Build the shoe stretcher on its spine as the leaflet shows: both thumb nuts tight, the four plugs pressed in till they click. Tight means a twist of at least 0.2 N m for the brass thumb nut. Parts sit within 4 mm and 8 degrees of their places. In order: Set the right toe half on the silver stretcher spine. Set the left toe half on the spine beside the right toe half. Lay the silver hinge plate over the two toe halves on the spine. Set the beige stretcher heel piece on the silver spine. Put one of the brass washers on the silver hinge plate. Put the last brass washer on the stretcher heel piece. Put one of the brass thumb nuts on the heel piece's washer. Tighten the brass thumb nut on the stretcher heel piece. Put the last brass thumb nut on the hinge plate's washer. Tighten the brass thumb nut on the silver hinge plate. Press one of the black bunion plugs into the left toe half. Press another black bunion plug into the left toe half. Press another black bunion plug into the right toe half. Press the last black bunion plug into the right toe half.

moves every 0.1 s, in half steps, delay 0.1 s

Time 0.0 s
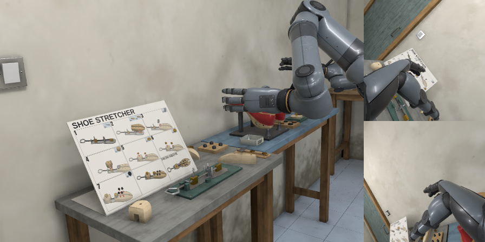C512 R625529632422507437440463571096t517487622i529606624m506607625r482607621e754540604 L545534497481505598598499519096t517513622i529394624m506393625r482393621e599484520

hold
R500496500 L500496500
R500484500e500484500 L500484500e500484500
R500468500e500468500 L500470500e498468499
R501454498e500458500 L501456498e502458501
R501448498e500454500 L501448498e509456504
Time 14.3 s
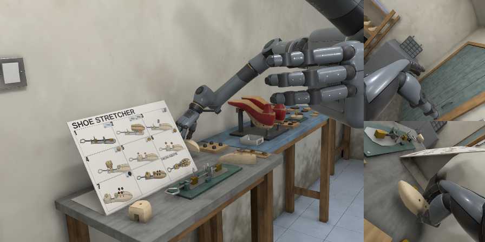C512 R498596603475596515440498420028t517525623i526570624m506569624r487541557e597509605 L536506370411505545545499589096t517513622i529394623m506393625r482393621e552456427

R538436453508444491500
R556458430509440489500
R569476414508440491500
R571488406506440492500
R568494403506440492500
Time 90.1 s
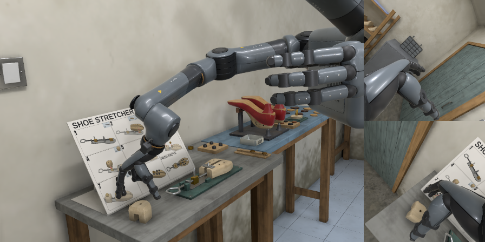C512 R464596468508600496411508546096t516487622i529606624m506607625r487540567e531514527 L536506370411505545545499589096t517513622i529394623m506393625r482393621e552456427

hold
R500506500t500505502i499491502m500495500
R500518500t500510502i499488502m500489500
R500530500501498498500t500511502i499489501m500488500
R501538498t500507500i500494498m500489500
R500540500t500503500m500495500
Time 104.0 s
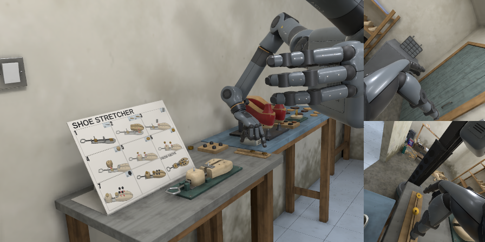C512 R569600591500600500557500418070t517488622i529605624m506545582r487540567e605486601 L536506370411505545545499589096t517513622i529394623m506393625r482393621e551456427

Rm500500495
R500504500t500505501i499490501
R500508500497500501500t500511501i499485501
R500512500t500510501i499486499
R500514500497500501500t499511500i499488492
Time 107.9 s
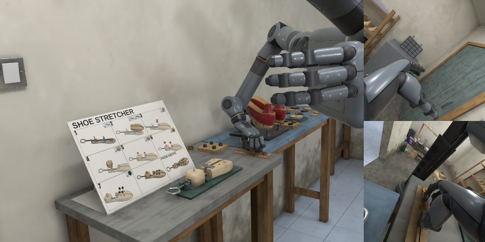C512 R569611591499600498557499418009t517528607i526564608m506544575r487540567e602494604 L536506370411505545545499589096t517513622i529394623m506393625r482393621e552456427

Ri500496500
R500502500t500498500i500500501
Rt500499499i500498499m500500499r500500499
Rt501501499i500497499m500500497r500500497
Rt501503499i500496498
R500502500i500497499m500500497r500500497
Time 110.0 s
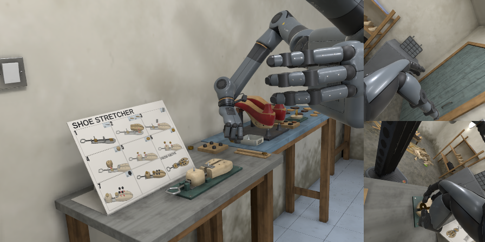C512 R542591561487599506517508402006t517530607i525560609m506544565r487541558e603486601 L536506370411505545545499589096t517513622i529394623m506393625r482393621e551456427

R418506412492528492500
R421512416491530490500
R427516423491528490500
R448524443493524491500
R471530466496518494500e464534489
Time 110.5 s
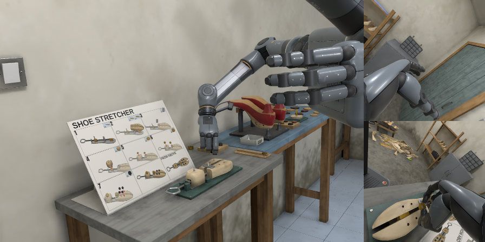C512 R521594538497600502491502400006t518529608i525560608m506545565r487542558e587510603 L536506370411505545545499589096t517513622i529394623m506393625r482393621e551456427

R490522487497510497500
R498506499
hold
hold
hold
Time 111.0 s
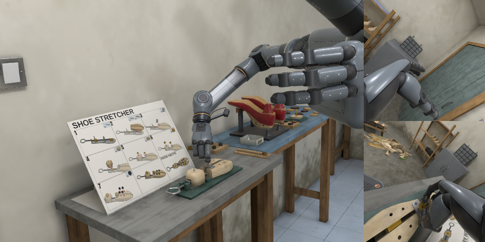C512 R517598534500600500482500402006t518529608i525560608m506545565r487542558e583515602 L536506370411505545545499589096t517513622i529394623m506393625r482393621e552456427

hold
hold
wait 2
R500502500
R501506498503498497500
R501510498505498498500
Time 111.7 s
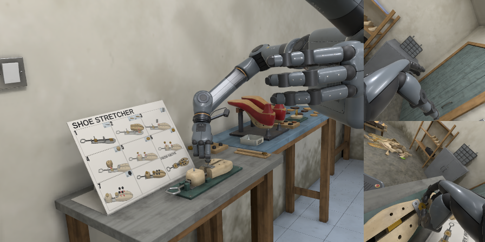C512 R517599534500600500482500402006t518529608i525560608m506545565r487542558e583515602 L536506370411505545545499589096t517513622i529394623m506393625r482393621e552456427

R500510500
R500510500
R500510500
R500510500
R501512498
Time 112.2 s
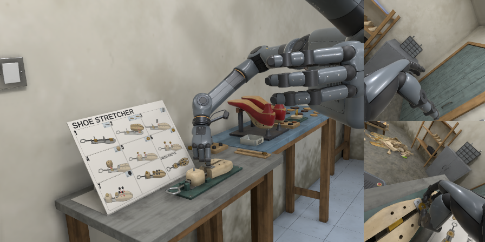C512 R517601534501600502483502401006t518529608i525560608m506545565r487542558e581516601 L536506370411505545545499589096t517513622i529394623m506393625r482393621e552456427

R501510498
hold
hold
Rt500503499i500498500
Rt500501500i500499500
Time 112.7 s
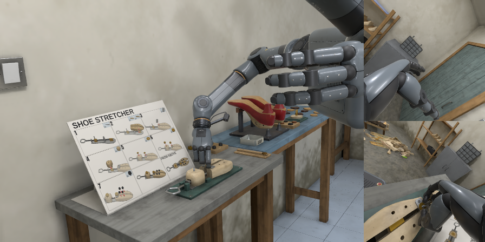C512 R517603533501600502483502401006t518529608i525560608m506545565r487542558e581517601 L536506370411505545545499589096t517513622i529394623m506393625r482393621e552456427

Rt500499500i500501500
Rt500498500i500502500
Rt500497500i500503500
Rt500497500i500503500
Rt500496500i500504500
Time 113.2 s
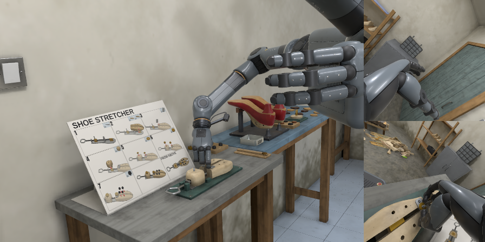C512 R517603533501600502483502401009t517528607i525562609m506545565r487542558e581517601 L536506370411505545545499589096t517513622i529394623m506393625r482393621e552456427

Rt500498500i500504500m500500501r500500501
Rm500499505r500499504
Rr500499505
hold
hold
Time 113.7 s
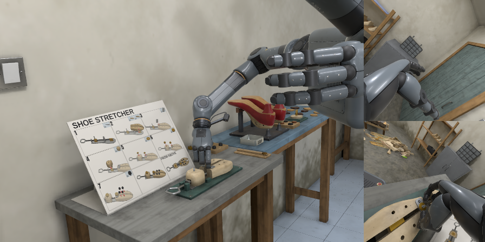C512 R517603533501600502483502401014t517525607i526566609m506544569r487541562e581517601 L536506370411505545545499589096t517513622i529394623m506393625r482393621e552456427

R500498500
R500490500
R500478500m500500502r500499501
R500466500500496500500i500501500m500500503r500499502
R504460502500492500500t500501500m500500503r500499502
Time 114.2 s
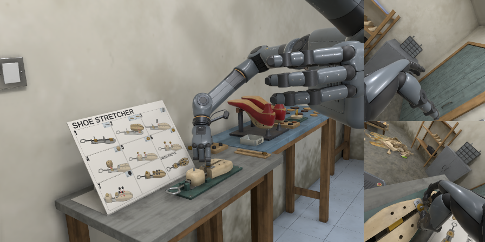C512 R517600534501600502483502401014t517525607i526566609m506544571r487541564e581516601 L536506370411505545545499589096t517513622i529394623m506393625r482393621e552456427

R511464509499490502500m500500503r500500502
R524472519499488502500
R551482539501482503500r500500501
R574490556501474503500
R585494565500472504500
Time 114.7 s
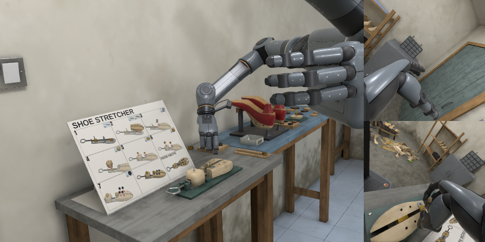C512 R525592540498600502497502400013t517526607i526567609m506544575r487540566e587508603 L536506370411505545545499589096t517513622i529394623m506393625r482393621e552456427

R588496568500472504500
R590500569502472501500
R590504569502472501500
R587506570501472498500
R589508571502472496500
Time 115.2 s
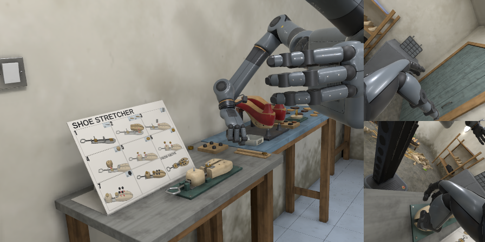C512 R549592558495600502523503403013t517526607i526567609m506544575r487540566e602488602 L536506370411505545545499589096t517513622i529394623m506393625r482393621e552456427

R590510569502472496500
R588514568500472496500
R583520566500472496500
R575524563500472496500
R555530543500476496500
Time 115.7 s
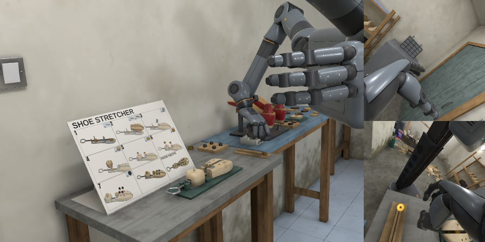C512 R573595577498600500548501412013t517526607i526567609m506544575r487540566e607476597 L536506370411505545545499589096t517513622i529394623m506393625r482393621e552456427

R531532524502482496500
R511522509
R501508503501498498500
hold
hold
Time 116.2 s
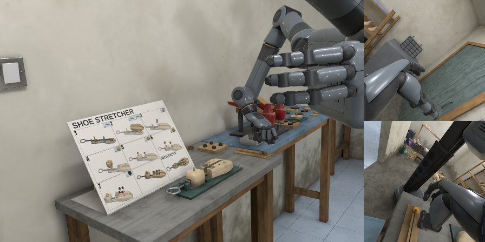C512 R579601581500600500557500418013t517526607i526567609m506544575r487540566e606479598 L536506370411505545545499589096t517513622i529394623m506393625r482393621e552456427

hold
hold
hold
R501518498
R503538497497498501500
R503544499
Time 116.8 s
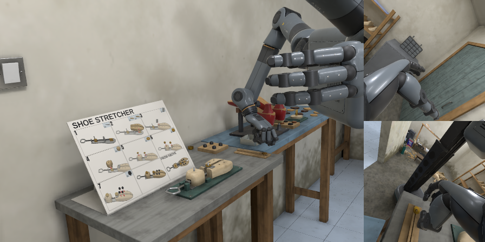C512 R579603581500600500557500418013t517526607i526567609m506544575r487540566e606481599 L536506370411505545545499589096t517513622i529394623m506393625r482393621e552456427

R502538501
R500526500
R500516500
hold
R500502500
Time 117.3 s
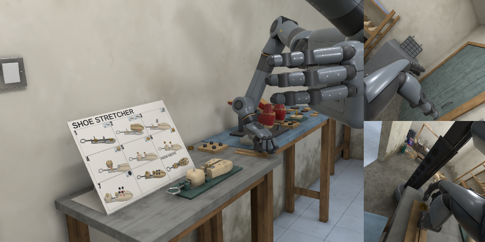C512 R580611581500600499557499418013t517526607i526567609m506544575r487540566e604489602 L536506370411505545545499589096t517513622i529394623m506393625r482393621e552456427

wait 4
Rt500499500
hold
hold
R500502500
hold
Rt500500501
Rt500502501i500498500
Rt500504500i500495500
R501500498t500504500
Ri500495500
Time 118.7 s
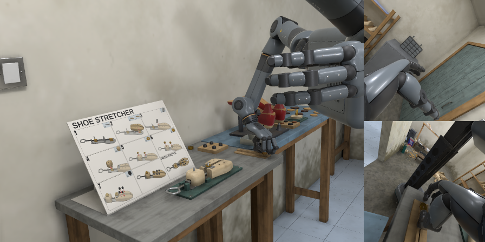C512 R579611581499600499557499418011t518527607i526565609m506544575r487540566e604489602 L536506370411505545545499589096t517513622i529394623m506393625r482393621e552456427

Rt500502500i500495500
Ri500500501
Rt500498500i500499499
R499502502t500501499i500497498m500500498r500500499
Rm500500497r500500497
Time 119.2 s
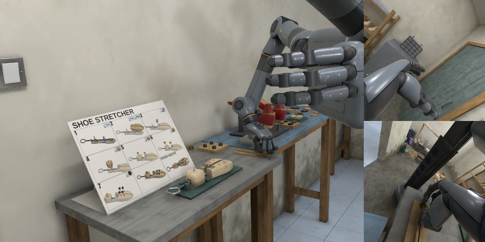C512 R580611581500600499557499418007t517529607i525562609m506544575r487540566e604489602 L536506370411505545545499589096t517513622i529394623m506393625r482393621e552456427

Rt500502499i499496498
Rm500500497r500500497
Rt500502500i499495499m500500497r500500497
Rm500500497
Rm500500497r500500497
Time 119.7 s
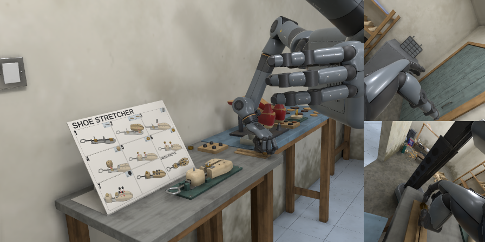C512 R580611581500600499557499418007t517529607i525562609m506544570r487540562e604489602 L536506370411505545545499589096t517513622i529394623m506393625r482393621e552456427

Rt501503499i500496498m500500497
Rm500500497r500501498
hold
hold
R499494502m500501499r500501499
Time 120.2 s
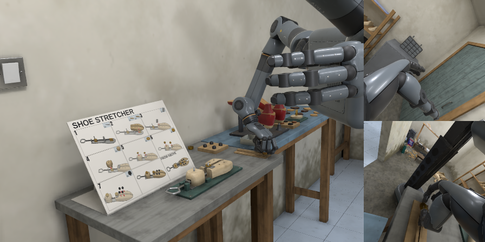C512 R580611581500600499557499418007t517530607i525562609m506544566r487541559e604489602 L536506370411505545545499589096t517513622i529394623m506393625r482393621e552456427

R499482502
R500460500499492502500
R499440497501484503500
R493428491503470503500t501502500i500497499m500500501r500500501
R482426481503458503500m500499502r500500502
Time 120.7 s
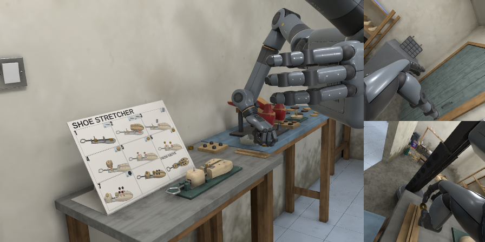C512 R579601581498600499564501423007t517529607i525561609m506545565r487542558e606481599 L536506370411505545545499589096t517513622i529394623m506393625r482393621e552456427

R457444462503448503500m500499503
R435466444504444506500t501503499i500497499
R421482431505444504500t501504499m500500501
R416490427507446505500t500504499i500496499m500500499
R414492426507446505500i500496498r500500499
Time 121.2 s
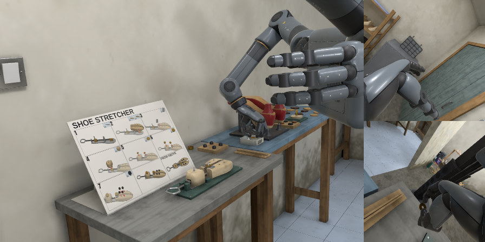C512 R564590568493600501593507464006t518530608i525560609m506544568r487542560e603483600 L536506370411505545545499589096t517513622i529394623m506393625r482393621e552456427

R414492426507446503500t500504498i500495498m500501498
R415494424508446501500r500500498e397630486
R413498423507444499500t500503499 Le500500500
R413502423505444498500i500499500m500500499e378578443
R523498518499516502500t500502502i500498502m500499509r500498508e531470513
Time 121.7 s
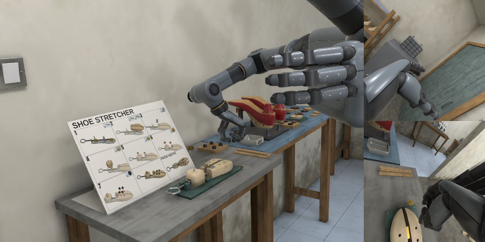C512 R540589548490600502598509516000t518534606i525555607m506545566r487542558e580518601 L536506370411505545545499589096t517513622i529394623m506393625r482393621e551456426

Rt500503502i500497502 L500496500
R540498528t500504501i500497501 L511492509
R509500504498500499500t500505500i500497500 L506496507
R496502498t500505500 L493504495
R493504495499504497500t500499500i501504500
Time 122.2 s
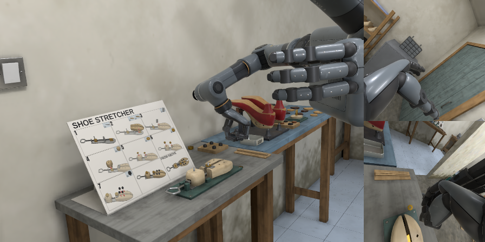C512 R546588553489599502599511505000t517539608i524552609m506544575r487540566e584514602 L537505371411505545545500589096t517513622i529394623m506393625r482393621e551456427

R500508500498514499500
R508512506496526498500
R511520509494540498500t500496500i500504500
R508526508495552496500t500496500
R506530507493560495500t500494500i501505500
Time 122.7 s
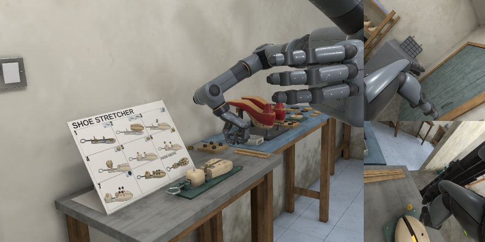C512 R546592553492600502598508480000t517536608i525557609m506544575r487540566e586514603 L537506370411505545545499589096t517513622i529394623m506393625r482393621e551456426

R507532505493564495500t500497500i500503500
R508532506495566496500t500495500i501506500
R509532508495564496500t500498500i500503500
R507530509495558496500t500494500i501505500
R504526506497548497500t500497500i500502500
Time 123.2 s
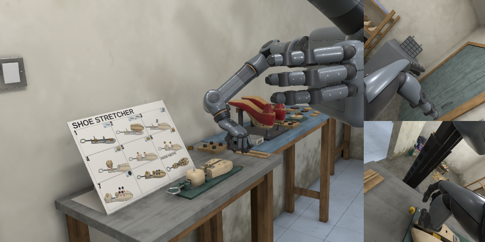C512 R549600555498600501570502428007t517530608i525563609m506544575r487540566e594511605 L536506370411505545545499589096t517513622i529394623m506393625r482393621e551456426

R503518503499534497500t500496500i500503500
R502510501498522499500i500502500
R502504501
R502500501500502500500
R501500498
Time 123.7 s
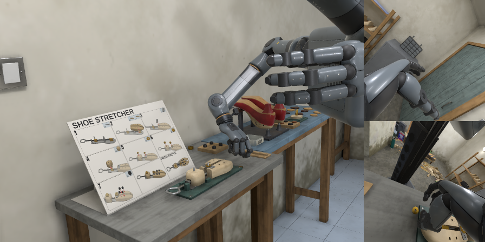C512 R549604555500600500551500414013t517526608i526567609m506544575r487540566e598509605 L536506370411505545545499589096t517513622i529394623m506393625r482393621e551456426

hold
hold
hold
hold
R502518501
R504536500502500501500
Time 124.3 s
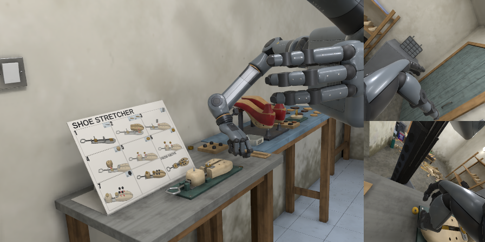C512 R549604555500600500551500414013t517526608i526567609m506544575r487540566e597509605 L536506370411505545545499589096t517513622i529394623m506393625r482393621e551456426

R504540500
R502536501
R500528500
R500518500
hold
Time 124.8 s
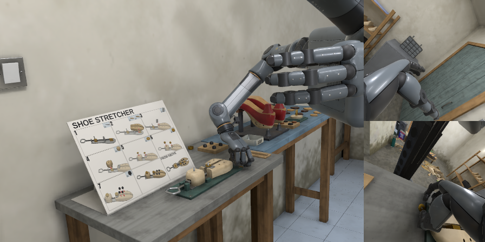C512 R550613555500600501551501414013t517526608i526567609m506544575r487540566e597516605 L536506370411505545545499589096t517513622i529394623m506393625r482393621e551456426

R500502500
hold
Rr500501501
hold
Rr500501502
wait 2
Rr500500501
hold
Rr500499501
hold
Rt500503500i500497500
Rt500505500i500495500r500501500
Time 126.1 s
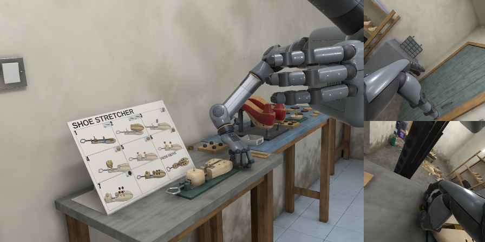C512 R550614555499600501551501414013t517526608i526567609m506544575r487540567e597517605 L536506370411505545545499589096t517513622i529394623m506393625r482393621e551456426

Rr500501500
Ri500495500
Ri500495500
Rt500501500i500495500r500499500
Rt500502500i500495500
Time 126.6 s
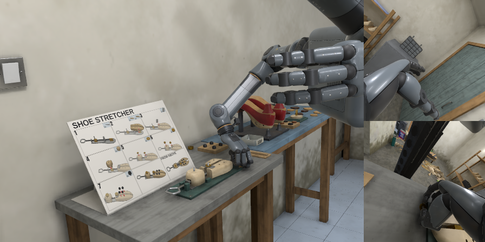C512 R550614555499600501551501414004t517531608i525559609m506544575r487541566e597517605 L536506370411505545545499589096t517513622i529394623m506393625r482393621e551456426

Rt500503500i500495500
Rt500504500i500495500
Rt500504500i500495500
Rt500504500
Rt500504500
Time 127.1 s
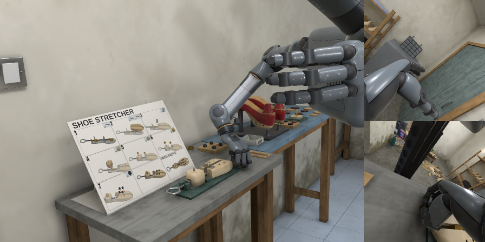C512 R550614555499600501551501414000t517535608i524552609m506544575r487540566e596517605 L536506370411505545545499589096t517513622i529394623m506393625r482393621e551456426

Rt500504500i500499500
Rt500504500
Rt500505500
Rt500501499i500497499
R500502500t501503497i500495497m500500497r500500498
Rr500500497
Rt501504498m500500497r500500497
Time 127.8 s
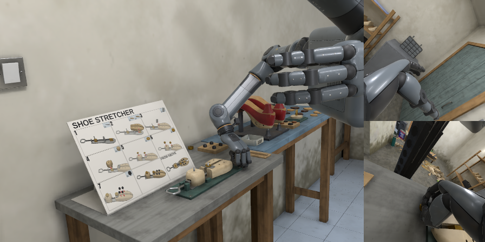C512 R550614555500600501551501414000t517539608i524550609m506544574r487540566e596517605 L536506370411505545545499589096t517513622i529394623m506393625r482393621e551456426

Rm500500497r500500497
Rm500500497r500500497
R500500500
R500498500t501501499i500500499m500499500r500501500
R500496500t501500500i500503500m500500503r500500504
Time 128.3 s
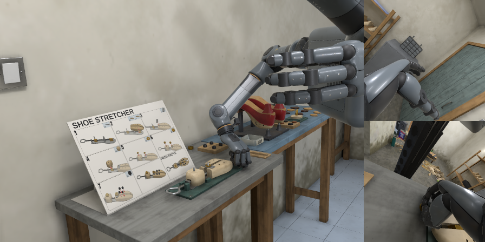C512 R550614555500600501551501414000t517539607i524550608m506544569r487540561e596517605 L536506370411505545545499589096t517513622i529394623m506393625r482393621e551456426

R500496500t500493501i501510501m500500505r500500505
Rt500488501i501515500r500500505
Rt500487500i501514500m500500503
Rr500500501
Rt500496500
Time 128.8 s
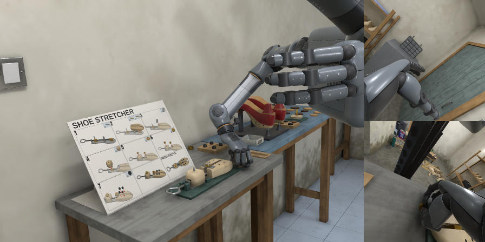C512 R550614555500600501551501414008t517530608i525564608m506544574r487540567e596517605 L536506370411505545545499589096t517513622i529394623m506393625r482393621e551456426

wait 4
R499502502
R499504502
hold
hold
hold
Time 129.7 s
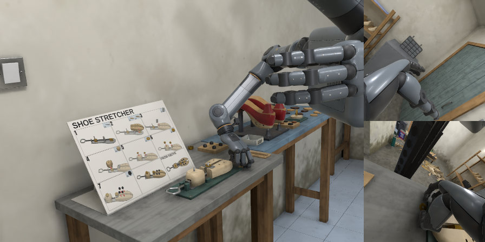C512 R550614556499600501551501414013t517526608i526567609m506543575r487540566e596517605 L536506370411505545545499589096t517513622i529394623m506393625r482393621e551456426

hold
R500504500
hold
R499502502r500500501
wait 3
R498502499r500500501
Rr500500502
hold
Rt500505500i500496500r500500501
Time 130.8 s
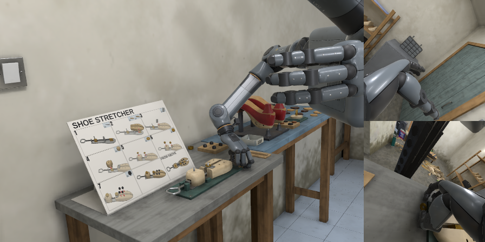C512 R550614556499600501551501414013t517526608i526567609m506543575r487540566e597517605 L536506370411505545545499589096t517513622i529394623m506393625r482393621e551456426

hold
Ri500496500
Ri500496500
Rt500501500i500496500
Rt500501500i500496500
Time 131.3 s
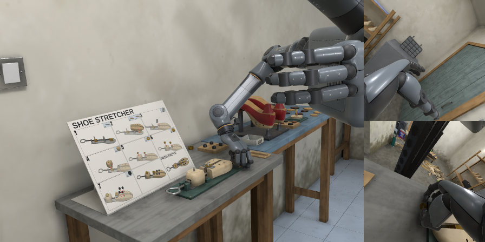C512 R550614556499600501551501414006t517531608i525562609m506543575r487540566e597517605 L536506370411505545545499589096t517513622i529394623m506393625r482393621e551456426

Rt500502500i500496500
Rt500503500i500496500
Rt500504500i500496501
Rt500499499i500496500
Ri500495500
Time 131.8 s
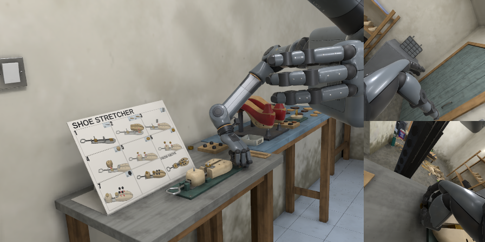C512 R550614556499600501551501414000t517533608i525556609m506543575r487540566e597517605 L536506370411505545545499589096t517513622i529394623m506393625r482393621e551456426

Ri500495500
Rt500504499i500499499m500500499r500500499
Rt501507499i500498499m500500497r500500497
Ri500499499
Rt500504499m500500497r500500497
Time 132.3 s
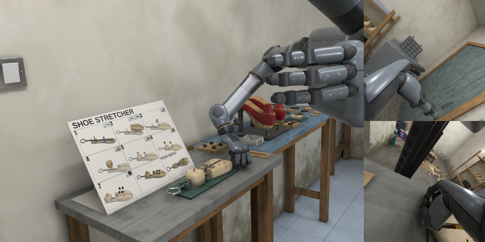C512 R550615556499600501551501414000t518536607i524551608m506544573r487540565e597517605 L536506370411505545545499589096t517513622i529394623m506393625r482393621e551456426

R500500500t500502500m500500497r500500497
Rt500501500m500500497
Rm500500497r500501498
R500498500m500500499r500501500
R500494500t500500501i500502501m500500502r500500502
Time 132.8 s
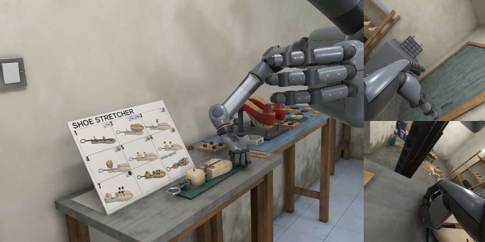C512 R550615556500600501551501414000t518538607i524551608m506544569r487541561e596517605 L536506370411505545545499589096t517513622i529394623m506393625r482393621e551456426

R503492497500496500500t500496501i501508501m500500505r500499505
R507494494498488499500t500493501i501511501m500500506r500499505
R508498492498484499500t500496500i501507500
R508500492500484500500t500492501i501508501
R505500493500486500500t499497500i500503500
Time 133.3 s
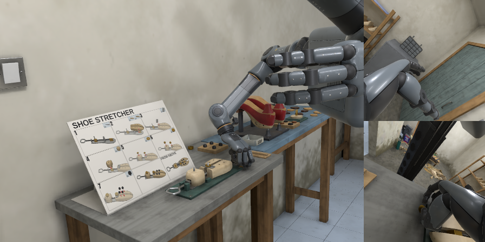C512 R551613554500600500558500419003t518532607i525560609m506543575r487540566e596517605 L536506370411505545545499589096t517513622i529394623m506393625r482393621e551456426

Rt500492501i501508500
Rt500489500i501511500
Rt500488501i501512500
Rt500491501
Rt500496500
